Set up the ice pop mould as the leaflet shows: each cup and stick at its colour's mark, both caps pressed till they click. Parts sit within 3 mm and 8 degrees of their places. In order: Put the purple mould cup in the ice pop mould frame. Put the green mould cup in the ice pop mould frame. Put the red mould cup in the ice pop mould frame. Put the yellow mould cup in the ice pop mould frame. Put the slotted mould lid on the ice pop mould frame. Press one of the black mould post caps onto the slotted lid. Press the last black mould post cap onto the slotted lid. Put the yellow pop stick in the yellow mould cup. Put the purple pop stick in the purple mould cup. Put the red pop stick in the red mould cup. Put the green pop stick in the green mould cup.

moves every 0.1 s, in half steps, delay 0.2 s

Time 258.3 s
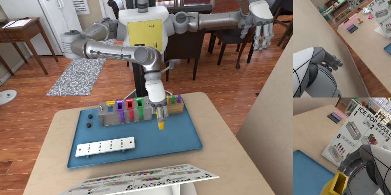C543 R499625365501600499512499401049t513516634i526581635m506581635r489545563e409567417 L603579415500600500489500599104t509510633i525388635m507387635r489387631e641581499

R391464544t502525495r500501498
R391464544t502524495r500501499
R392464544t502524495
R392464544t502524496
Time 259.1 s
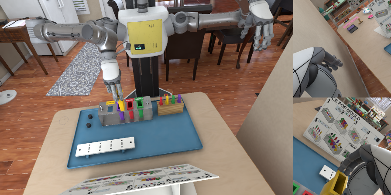C543 R455612383501600499511499401049t513517634i526581635m507581635r489547560e368560442 L603579415500600500489500599104t509510633i525388635m507387635r489387631e641581499

R463536514t502525495
R487528505t502524496
Rt502524496
Rt502524495
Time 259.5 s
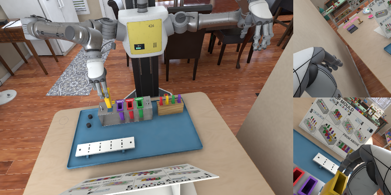C543 R443617388500600500511499401049t513517634i526581635m507581636r489547560e360562450 L603579415500600500489500599104t509510633i525388635m507387635r489387631e641581499

Rt502524495
Rt502525495
Rt502524496
R500500500t501524496
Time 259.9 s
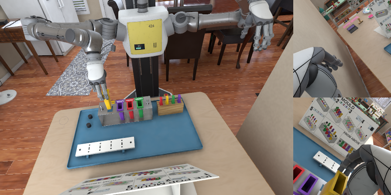C543 R443617388500600500511500401049t513517634i526581635m507581636r489547560e360562450 L603579415500600500489500599104t509510633i525388635m507387635r489387631e641581499

Rt501524496
R501500502t502524495
Rt502525495
Rt502525495
Rt502524495
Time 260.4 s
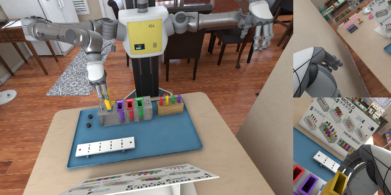C543 R443617388500600500511500401049t513517634i526581635m507581636r489547560e360562449 L603579415500600500489500599104t509510633i525388635m507387635r489387631e641581499

R499502503t502524495
R501512502499498503500t502524495
R501526502t501524496
R501540502t501524496
R499556503t501524495
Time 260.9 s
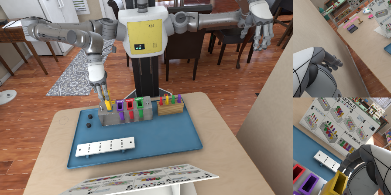C543 R443620388499600500512500401049t513517634i526581635m507581636r489547560e361563449 L603579415500600500489500599104t509510633i525388635m507387635r489387631e641581499

R498574501t502525495
R498576501t502525495e507528484
R499564503t502524495
R499540503t502524495
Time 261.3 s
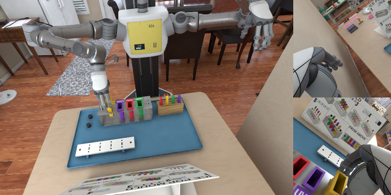C543 R443634388499600500512500401049t513517634i526581635m507581636r489547560e361569446 L603579415500600500489500599104t509510633i525388635m507387635r489387631e641581499

R499516503t502524495
Rt501524496
Rt501524496
Rt501524496
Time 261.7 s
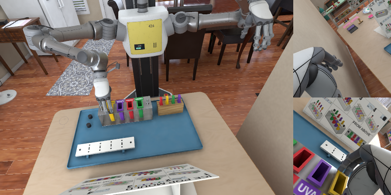C543 R443640388499600499512499401049t513517634i526581635m507581636r489547560e361571445 L603579415500600500489500599104t509510633i525388635m507387635r489387631e641581499

Rt501513498i499494499m500494498
R499498503t500501500i500501500m500500501
R499496503t500499500m500501500
Ri500501500
R500484500m500501500
R499462498t500499500i500501500m500501500
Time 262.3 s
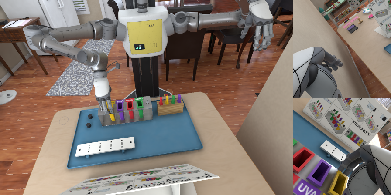C543 R443639388499600499512500401053t513514634i526583635m507583636r489547560e361571446 L603579415500600500489500599104t509510633i525388635m507387635r489387631e641581499

R498450477t499496500i500505500m500505500
R494454440t499493500i500509500m500509500r500498505
R493478410t499492500i500511500m500511500r500497507
R494510395t499491500i500511500m500511500r500497507
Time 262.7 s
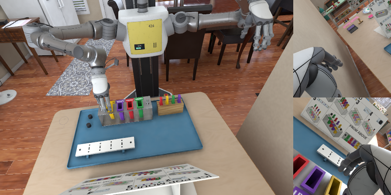C543 R443631382499600499512500401061t512511634i526588636m507588636r489546561e362568445 L603578415500600500489500599104t509510633i525388635m507387635r489387631e641581499

R493534393t499491500i500510500m500510500r500499506
R491544394t499491500i500510500m500510500r500500504
R491554405497502499500e540540459
R492570417m500503499r500500501e541544461
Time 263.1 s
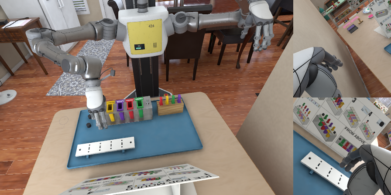C543 R441636360499600501512501401087t510499634i526602636m507602636r489543570e369574437 L603579415500600500489500599104t509510633i525388635m507387635r489387631e641581499

R494574440r500500501
R497564469497500499500
R498544490
R497520499
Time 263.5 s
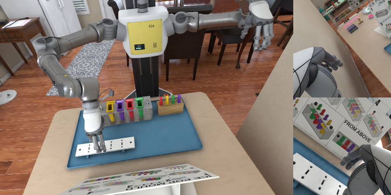C543 R440650346500600501512501401093t510496634i526605636m507605635r489543571e375582431 L603579415500600500489500599104t509510633i525388635m507387635r489387631e641581499

hold
hold
hold
R501508502t500502500i500497500m500496500
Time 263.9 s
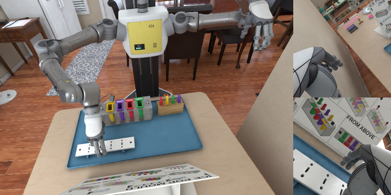C543 R440653346500600500512500401093t510496634i526605636m507605635r489543571e375584430 L603579415500600500489500599104t509510633i525388635m507387635r489387631e641581499

R501518504t501505500i500494500m500493500
R501526504t501508500i500491500m500490500
R499528503t502510500i500490500m500489500
R499526503t502510500i500489500m500489500
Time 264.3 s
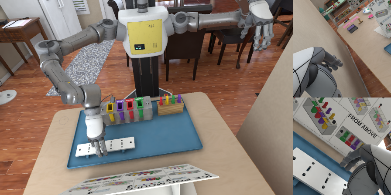C543 R440656346500600500512500401081t511502634i526599636m507598635r489543571e376585430 L603579415500600500489500599104t509510633i525388635m507387635r489387631e641581499

R499522503t502510500i500489500m500489500
Rt502510500i500489500m500489500
Rt502510500i500495500m500495500
R499498503t500498500i500495500m500501500
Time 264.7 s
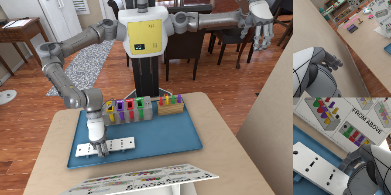C543 R440661346500600500512500401055t513514634i526585636m507584635r489543571e376588430 L603579415500600500489500599104t509510633i525388635m507387635r489387631e641581499

Rt500504499i499497499m500497499
R499496503t501515498i499491499m499491498r500500497
R499478503t502528495i499488498m499486497
R502454506t502529495i499487498r500500497
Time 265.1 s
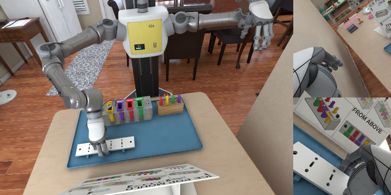C543 R440661346500600500512500401052t513514634i526583635m507583635r489543571e376588430 L603579415500600500489500599104t509510633i525388635m507387635r489387631e641581499

R507428519t502531494i499485497m500485496r500500497
R514414535t502530494r500500497
R526414556t502530494r500500497
R534426572t502530493i498485497r500501497
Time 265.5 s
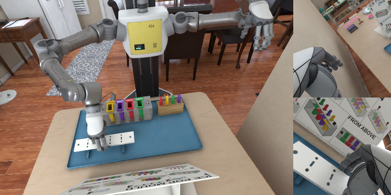C543 R442648350500600500512500401050t513515634i526582635m507582635r489543566e374581432 L603579415500600500489500599104t509510633i525388635m507387635r489387631e641581499

R539442584t502530493r500501497
R541454589t502530493r500501497
R543462595t502530494
R544466597t502530494r500501498
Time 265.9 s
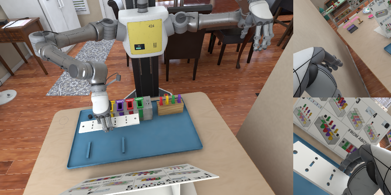C543 R450636366500600499512499401050t513516634i526582635m507582635r489545563e371573435 L603579415500600500489500599104t509510633i525388635m507387635r489387631e641581499

R545470594t502530494
R541476589t502529494r500502499e517476494
R530496568t502528494i499486497e516486492
R518514542t502528494m499486496
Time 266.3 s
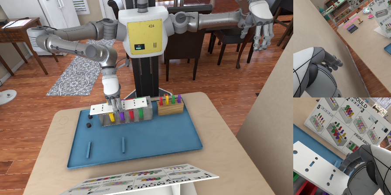C543 R459630385500600499512499401050t513515634i526582635m507582635r489546561e373568435 L603579415500600500489500599104t509510633i525388635m507387635r489387631e641581499

R508516521t502528494
Rt502528495i498487498
Rt502527495
Rt502527495
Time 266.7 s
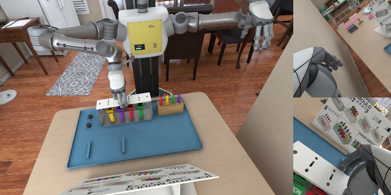C543 R462632390500600500512500401050t513515634i526582635m507582635r489547560e374568434 L603579415500600500489500599104t509510633i525388635m507387635r489387631e641581499

Rt502527495
R500502500499500503500t502528495
R499506498499502503500t502528494
R500510500499502503500t502528494
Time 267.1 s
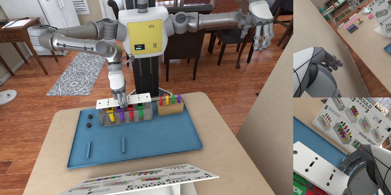C543 R462632390499600500512500401050t513515634i526582635m507582635r489547560e375568434 L603579415500600500489500599104t509510633i525388635m507387635r489387631e641581499

R499510503t502528494
R499510503t502530494i499485497m499485496
R498508501t502530494
R498508501t502530494
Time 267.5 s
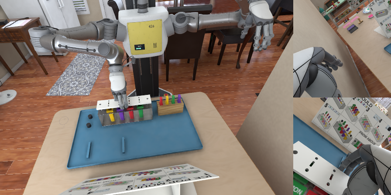C543 R462635390498600499511500401050t513515634i526582635m507582635r489547560e375569433 L603579415500600500489500599104t509510633i525388635m507387635r489387631e641581499

R499508503t502529494
R499510503t502529494
R499510503t501529494i498486497
R499510503t501528494
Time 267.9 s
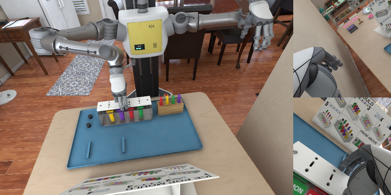C543 R462637390498600499511500401050t513515634i526582635m507582635r489547560e376570432 L603579415500600500489500599104t509510633i525388635m507387635r489387631e641581499

R499508503t501528494m500486496
R498504501t501529494
Rt501529494
Rt501530494m499485496
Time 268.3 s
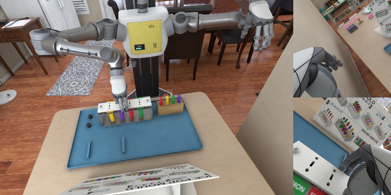C543 R462639390498600499511500401050t513515634i526581635m507582635r489547560e376571432 L603579415500600500489500599104t509510633i525388635m507387635r489387631e641581499

Rt501530494
Rt501523496i499489498m499489497
Rt500508499i500496499m500496499
R498498501t500499500i500501500m501500500
R499496503m500501500
R499492503i500501500m500501500
R498474501t500501500i500501500m500501500
R492454501t500498500i500503500m500503500
R469440497t499495500i500507500m500507500r500499503
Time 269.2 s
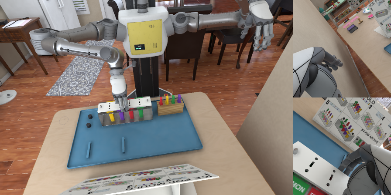C543 R462638390498600500511500401055t512513634i526583635m507584635r489547560e376570432 L603579415500600500489500599104t509510633i525388635m507387635r489387631e641581499

R441438491i500508500m500508500r500497506
R414458482501500497500t500498500r500497507
R398486479r500498507
R388506477t500501500
